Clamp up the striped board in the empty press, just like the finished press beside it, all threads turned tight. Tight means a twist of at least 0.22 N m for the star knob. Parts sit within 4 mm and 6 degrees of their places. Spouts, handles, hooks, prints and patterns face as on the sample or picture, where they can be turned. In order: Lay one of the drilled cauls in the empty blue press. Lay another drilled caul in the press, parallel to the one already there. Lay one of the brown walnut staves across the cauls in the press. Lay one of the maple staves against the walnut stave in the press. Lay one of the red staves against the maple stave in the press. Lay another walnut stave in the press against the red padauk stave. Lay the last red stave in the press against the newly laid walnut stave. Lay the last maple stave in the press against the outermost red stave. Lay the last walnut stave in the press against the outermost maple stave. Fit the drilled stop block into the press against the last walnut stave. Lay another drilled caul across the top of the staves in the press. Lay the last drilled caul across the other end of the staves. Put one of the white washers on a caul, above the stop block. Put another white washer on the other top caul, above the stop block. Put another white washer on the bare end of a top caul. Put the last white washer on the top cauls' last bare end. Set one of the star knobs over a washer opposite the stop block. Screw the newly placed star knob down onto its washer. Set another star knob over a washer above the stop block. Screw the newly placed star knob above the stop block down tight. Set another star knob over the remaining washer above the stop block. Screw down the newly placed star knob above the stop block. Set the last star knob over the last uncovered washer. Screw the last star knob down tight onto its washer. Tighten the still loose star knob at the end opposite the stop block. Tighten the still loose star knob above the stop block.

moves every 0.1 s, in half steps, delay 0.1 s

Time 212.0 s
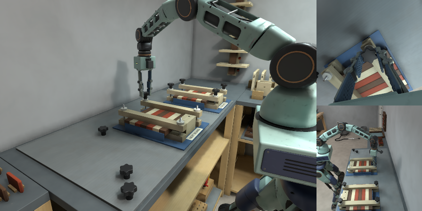C519 R482570499501600500589499546035e525477426

R499502503500608500500
R499502503500608500500
R501502502500606500500
R501502502500606500500
R501502502500606500500
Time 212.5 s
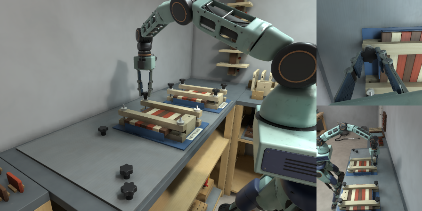C519 R482570499500600500590499457035e521479423

R501502502500606500500
R501502502500606500500
R500502500500606500500
R500502500500606500500e483516492
R500502500500608500500
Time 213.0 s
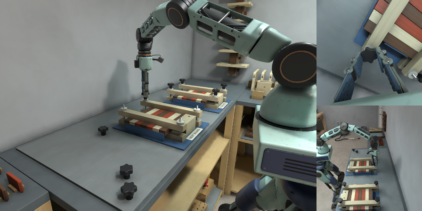C519 R482570499500600500513500401035e518482421

R500502500500606500500
R500502500498606501500
R500502500498596501500
R500502500500558500500
hold
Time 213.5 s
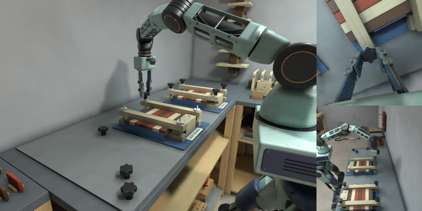C519 R482570499500600500421500439035e515485419

hold
R500502500498500501515
R500502500498496501500
R500502500500490500500
R500498500502476499500
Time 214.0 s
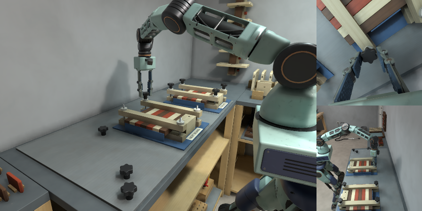C519 R482571499500600499420499441046e515486419

R500498500500456500500
R500500500500428500500
R501500502500406500500e506494504
R500500500500396500500
R500500500500394500500
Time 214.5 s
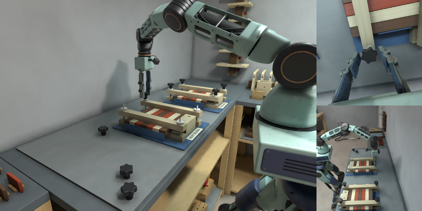C519 R482570499501600500471500404050e517484421

R500500500500394500500
R500498500500392500500
R499500498500394500500
R500500500500396500500
R500500500500392500500
